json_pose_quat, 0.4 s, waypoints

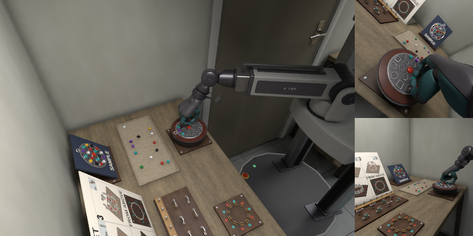R 612 -163 59, -5 -2 -100, 97 25 -5, 0, tips 18 37 104, 20 58 104, 7 33 77, -8 29 70, -17 31 62. Base. Camera 882 548 828, -21 -69 -69, -96 29 0
{"arm": {"position": [0.612, -0.163, 0.059], "rotation": [0.016, -0.611, -0.791, 0.022], "gripper": 0.000, "thumb": [0.018, 0.037, 0.104], "index": [0.020, 0.058, 0.104], "middle": [0.007, 0.033, 0.077], "ring": [-0.008, 0.029, 0.070], "little": [-0.017, 0.031, 0.062]}, "base": [0.000, 0.000, 0.000]}

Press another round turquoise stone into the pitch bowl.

{"arm": {"position": [0.611, -0.163, 0.047], "rotation": [0.016, -0.611, -0.791, 0.023], "thumb": [0.018, 0.038, 0.102], "index": [0.019, 0.056, 0.102], "middle": [0.007, 0.034, 0.077], "ring": [-0.009, 0.029, 0.069], "little": [-0.017, 0.031, 0.063]}}
